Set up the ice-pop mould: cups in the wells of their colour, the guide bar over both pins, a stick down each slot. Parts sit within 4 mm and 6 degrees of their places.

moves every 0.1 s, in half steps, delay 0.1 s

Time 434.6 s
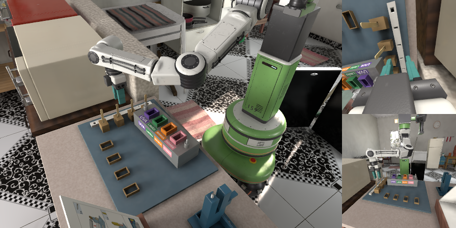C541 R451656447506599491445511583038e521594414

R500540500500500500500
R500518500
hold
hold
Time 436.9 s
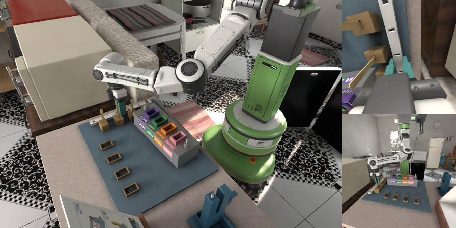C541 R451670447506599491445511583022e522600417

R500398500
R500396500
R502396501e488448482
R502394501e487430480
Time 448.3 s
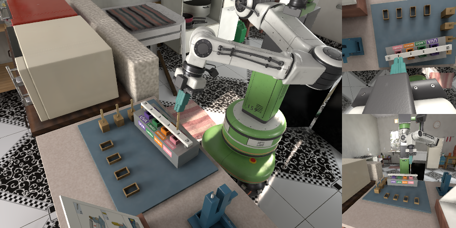C541 R513622397475595480436500577001e607574391

hold
hold
R505502495
R509508490501500498500
R507512491
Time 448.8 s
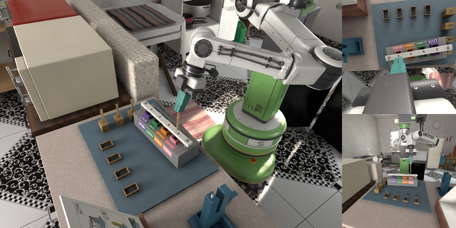C541 R513622397475595479436500577001e608575391

R503514497
R500514500
R500516500
R500524500
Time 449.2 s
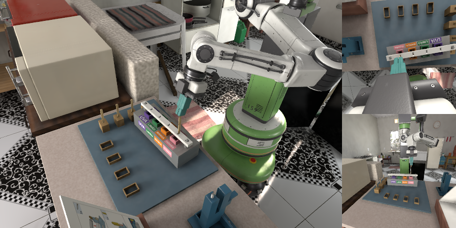C541 R514626396476595480436500577001e609576392

R500536500
R499548502
R499556502e504526507
R500558500
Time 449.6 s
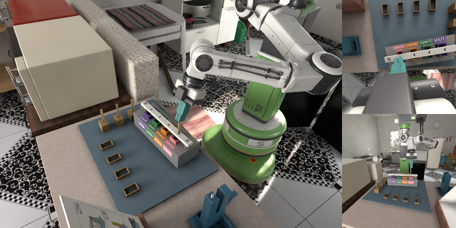C541 R514631396476595480436500577001e609581393

R500554500500500500523
R500542500
R502526501
R502512501
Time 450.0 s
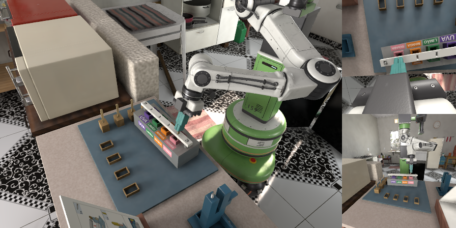C541 R514644396476595480436500577001e610586395

hold
hold
hold
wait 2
R500494500
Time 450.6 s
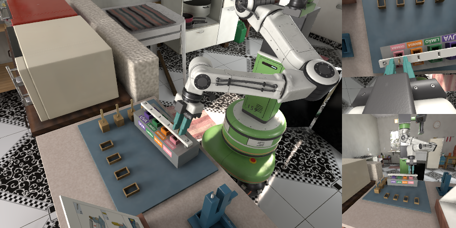C541 R514646396476595480436500577023e610587395

R500488500
R500476500
R497466503
R481460517498502501500
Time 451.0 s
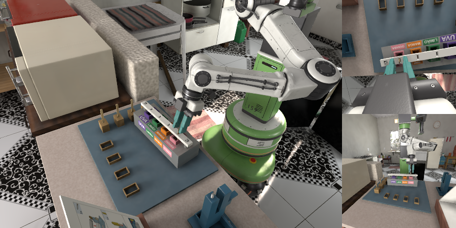C541 R514642396476595480436500577023e610586395

R461460535497504503500e456482479
R442474552498506501500e428490475
R428490565499506502500e408504478
R422500571499504504500e398514486
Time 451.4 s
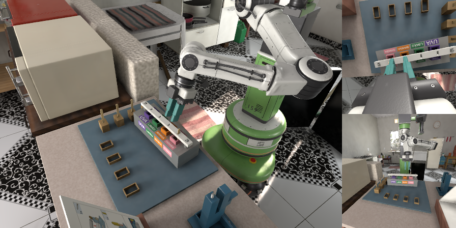C541 R505636404474594479439501579023e601583391

R419504573497504503500e393516490
R419504573497506503500e390516498
R420506571497506503500e390516506
R422508571499504504500e392514513
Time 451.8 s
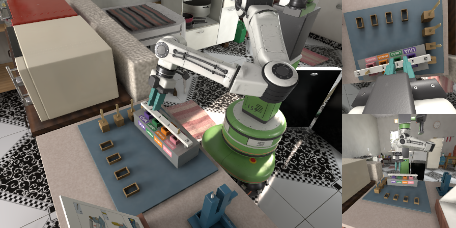C541 R488637419471593478441500581023e579586389

R423512572499504504500e395514520
R427514567497506503500e402512524
R433514560e413514527
R450510546499504502500e438510522
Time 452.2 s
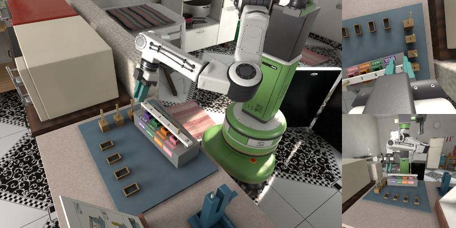C541 R472639433468592478444501583023e557589393

R469506529e463504514
R486502513
hold
R500500500
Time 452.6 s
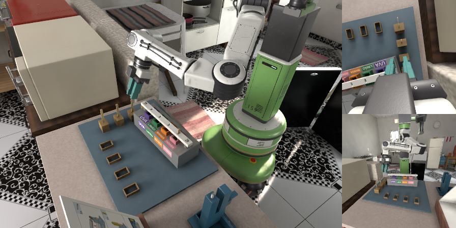C541 R466641438468592478445500584023e547590396

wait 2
R499502504
R497508510
R495514517
R493520523
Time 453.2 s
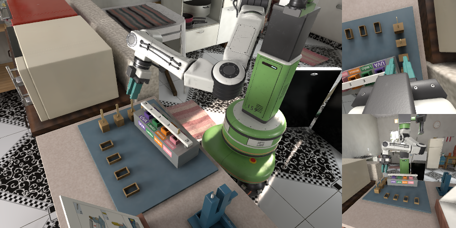C541 R466641439467592478445500584023e547591397

R495528517
R498534506500500500494
R500532500
R500526500
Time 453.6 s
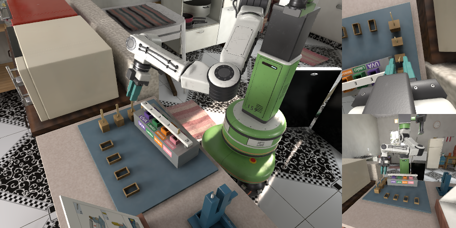C541 R465647442468592478445500584023e545594399

R500514500
hold
R500500500500500500494
hold
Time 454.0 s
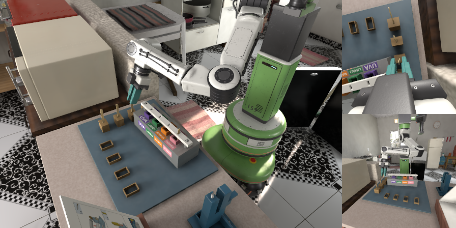C541 R465651442467592478445500584017e546596400

R500500500500500500496
hold
R502498501500500500497
hold
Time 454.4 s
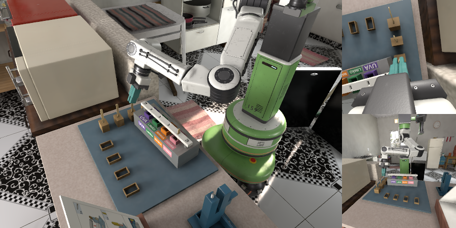C541 R465651442467592478445500584005e546596400

hold
R500492500
R500482500500500500500
R501464502e491478493
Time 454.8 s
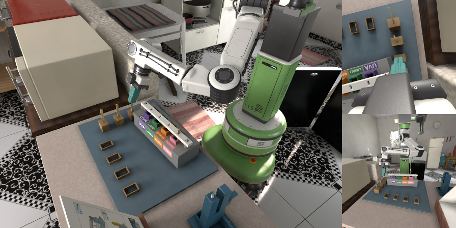C541 R465650442467592478445500584001e546596399

R501450502e490470491
R499440502e488468490
R502434499e490468491
R516422486500498500500e505462483
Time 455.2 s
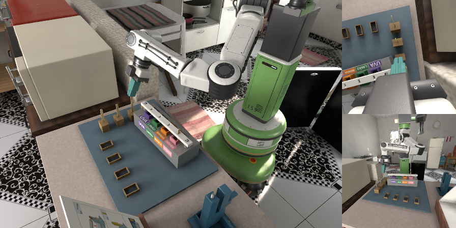C541 R465641442467592478445500584001e544591398

R533412472500496500500e524456476
R550418456501494498500e547458468
R561432445501494498500e565466469
R572458435501494498500e590478467
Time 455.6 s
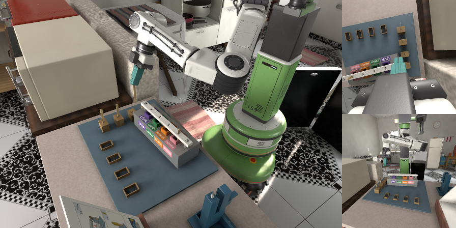C541 R469626438467592478444500583001e548582393

R580480431501494498500
R583498426500494500500
R583506426500494500500
R578510429501494498500e621506499
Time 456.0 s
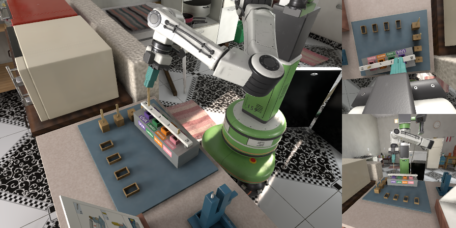C541 R487618423469592477440500580001e570580388

R572514437501494498500e606502507
R553516453
R533514472500496500500
R514508487
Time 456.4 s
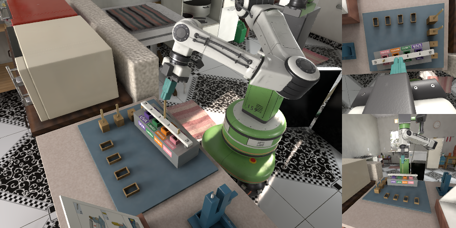C541 R502621410471592476437500578001e592582389

hold
hold
hold
R506502493501500498500
R510508488
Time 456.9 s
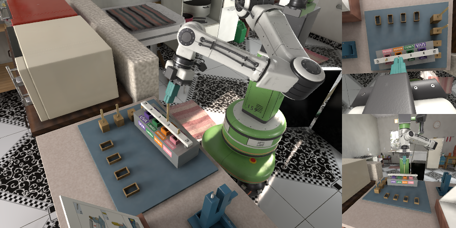C541 R504622408471592476436500577001e595583390

R509512492502500499500
R502514499
R500514500
R500516500
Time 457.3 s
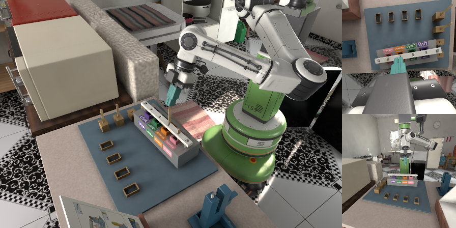C541 R505625407472593477436500577001e597584390

R500526500
R500536500
R500548500
R500556500e507524510
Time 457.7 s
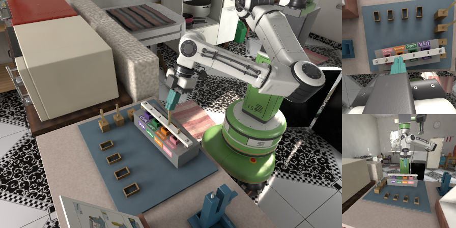C541 R505630406472593477436500577001e598587392

R500558500
R502554501500500500523
R501542502
R500526500
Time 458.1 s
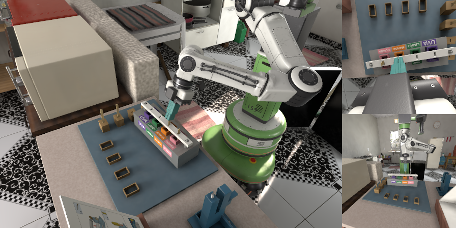C541 R505642406472593477436500577001e600593394

R500512500
hold
hold
hold
